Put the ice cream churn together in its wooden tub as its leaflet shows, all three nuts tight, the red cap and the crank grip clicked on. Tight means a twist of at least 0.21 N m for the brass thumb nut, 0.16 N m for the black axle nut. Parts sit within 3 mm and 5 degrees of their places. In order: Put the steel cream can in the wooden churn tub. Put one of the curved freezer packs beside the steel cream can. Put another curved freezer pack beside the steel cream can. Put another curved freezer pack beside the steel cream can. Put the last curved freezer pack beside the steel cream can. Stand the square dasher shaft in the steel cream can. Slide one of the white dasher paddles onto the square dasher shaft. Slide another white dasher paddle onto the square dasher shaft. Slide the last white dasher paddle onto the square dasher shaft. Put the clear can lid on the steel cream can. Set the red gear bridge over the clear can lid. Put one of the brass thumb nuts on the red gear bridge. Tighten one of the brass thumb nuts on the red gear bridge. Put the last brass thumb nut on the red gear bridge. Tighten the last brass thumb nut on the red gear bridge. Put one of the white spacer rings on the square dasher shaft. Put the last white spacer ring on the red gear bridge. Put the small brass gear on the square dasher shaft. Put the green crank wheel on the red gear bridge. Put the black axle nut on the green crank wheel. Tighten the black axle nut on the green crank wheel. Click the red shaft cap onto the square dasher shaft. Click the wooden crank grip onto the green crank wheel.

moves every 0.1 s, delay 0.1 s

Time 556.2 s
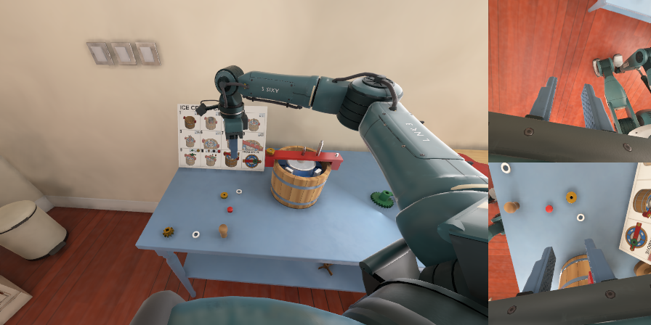C539 R489584366500600500483500598041e557531333 L387561279500600500600500494035e368525209 E477539

B505528489
B505525490
B504522491
B503518492
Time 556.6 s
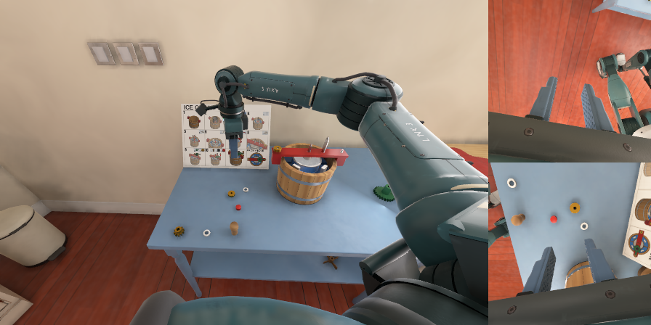C539 R489584366500600500483500598041e557531332 L387561279500600500600500494035e368525209 E477539

B503514494
B502510496
B501506498
hold
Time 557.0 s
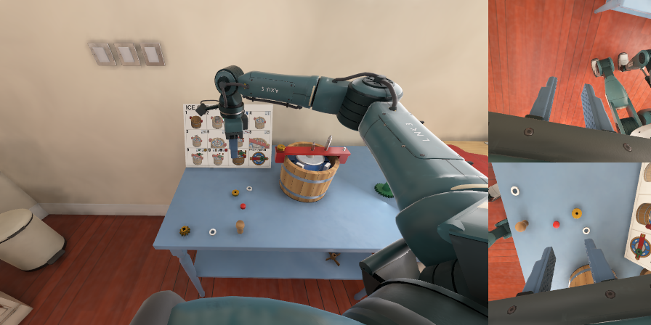C539 R489584366500600500483500598041e557531332 L387561279500600500600500494035e368525208 E477539

hold
hold
hold
hold
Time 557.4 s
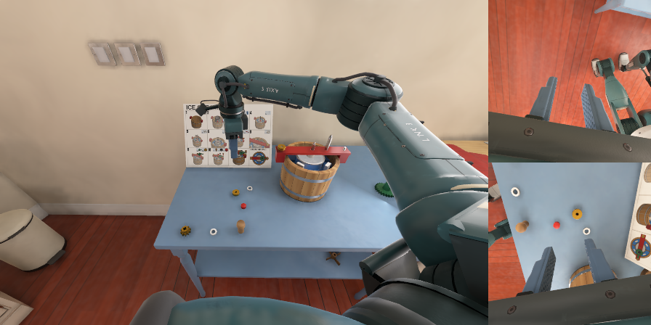C539 R489584366500600500483500598041e557531332 L387561279500600500600500494035e368525208 E477539

R500512501500492500506
R500526503500483500500
R500545505500471500500
R500559506500461500497
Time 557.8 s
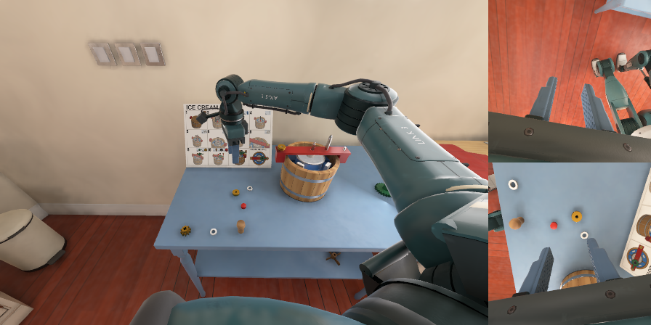C539 R489591366500600500466500594047e557533333 L387561279500600500600500494035e368525208 E477539

R501568507500456500500
R500567507501455501500
R500559506501460501500
R500549505501467501500
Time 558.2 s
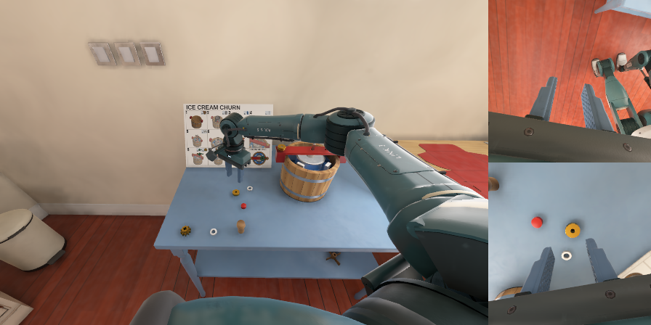C539 R489619369500600500417500555044e554546333 L387561279500600500600500494035e368525208 E477539

R500534504501477500500
R500521502501485500500
R500509501
R501503500500498500500
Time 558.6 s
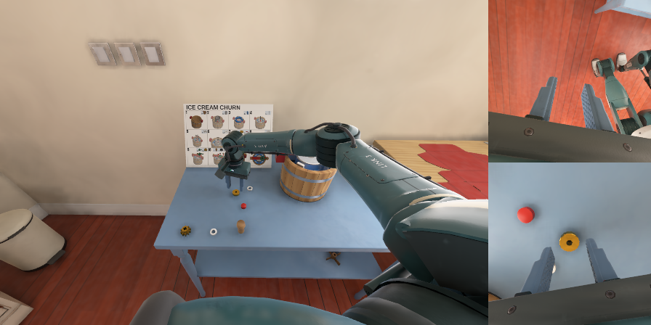C539 R489632370500600500404500527044e551554332 L387561279500600500600500494035e368525208 E477539

R500500500
hold
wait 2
R500505501
R500510502
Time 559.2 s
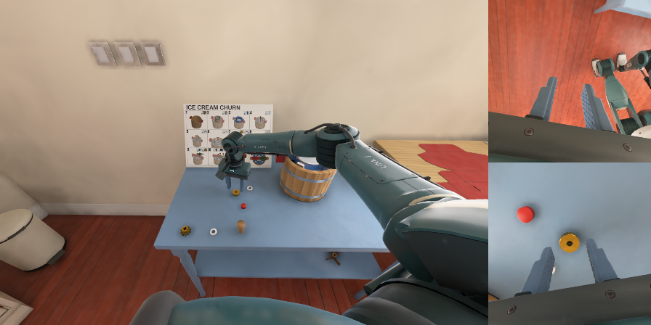C539 R489633370500600500404500527044e550555332 L387561279500600500600500494035e368525208 E477539

R501516501
R501518501
R501514501
R500508501500500500475
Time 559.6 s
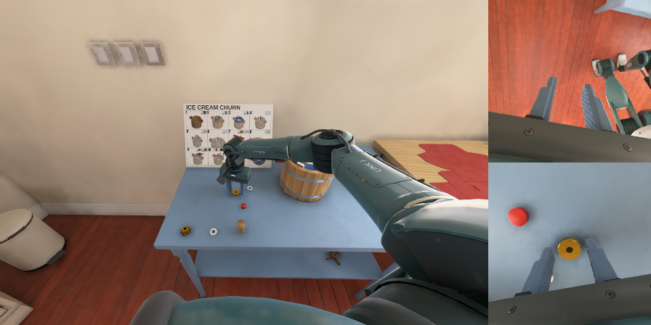C539 R489639371500600500404500527044e549558332 L387561279500600500600500494035e368525208 E477539

hold
hold
hold
R500498500
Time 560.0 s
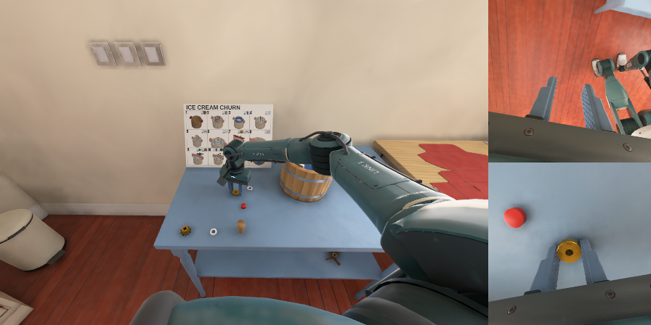C539 R489641371500600500404500527029e548559331 L387561279500600500600500494035e368525208 E477539

R501492500500499500500
R504482500500496500500
R510466501500488500500
R518452502500480500500
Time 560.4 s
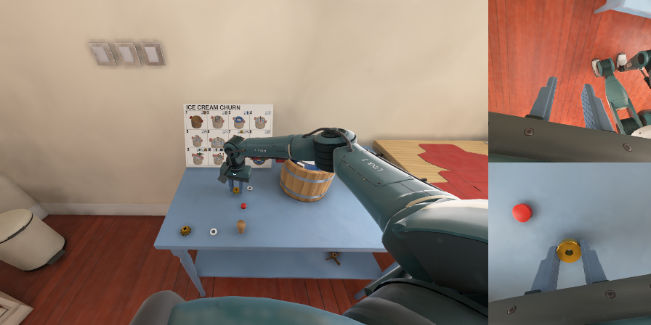C539 R491635371500600500403500523029e550557332 L387561279500600500600500494035e368525208 E477539

R527446503500471501500e534468501
R533446504500464500500
R538446505500459500500
R540446505499456500500
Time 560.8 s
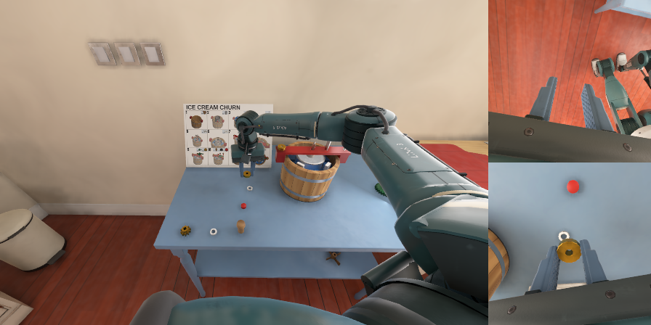C539 R502613373500600501403500477029e563545332 L387561279500600500600500494035e368525208 E477539

R541447505499456500500
R542449505500457500500
R545454505500458500500
R550459506500459500500
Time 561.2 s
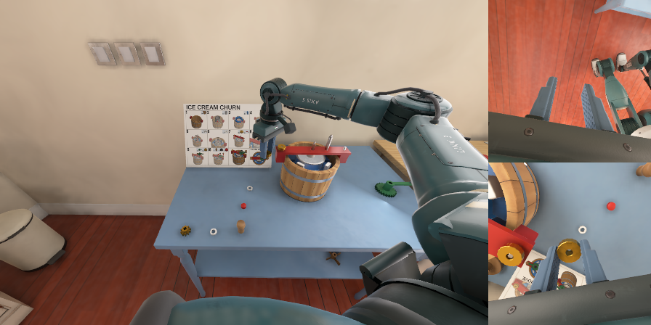C539 R520590375499600501435500424029e578536328 L387561279500600500600500494035e368525208 E477539

R554467507500459500500
R558473508500459500500
R561478509500459499500
R563481509500460499500e522496484
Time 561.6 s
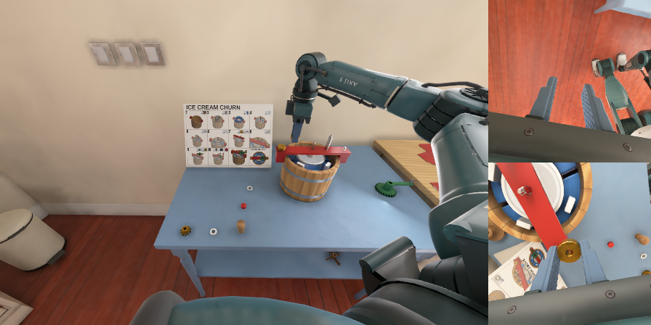C539 R544577378499600500490500401029e590533321 L387561279500600500600500494035e368525208 E477539

R564485509501460500500e520495485
R564490509501459500500
R561500508501459500500
R557510508500460499500
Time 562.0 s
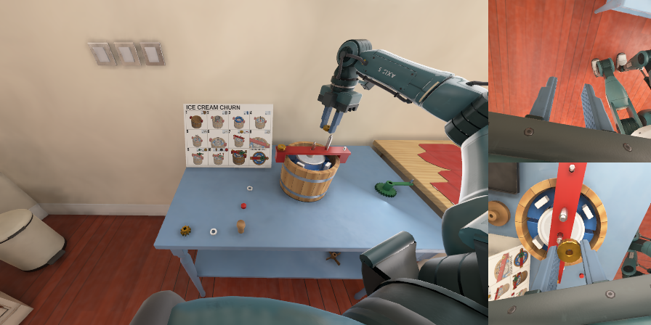C539 R571571382499600500547500412029e599531315 L387561279500600500600500494035e368525209 E477539

R549517507500465499500
R537520506501472500500
R524518504501480500500
R514513502501487499500
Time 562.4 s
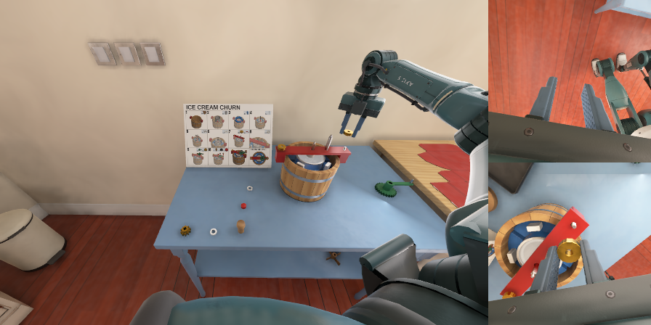C539 R590578385499600500582500443029e603534312 L387561279500600500600500494035e368525208 E477539

R506507501
hold
R499500500500500500500
R499499500
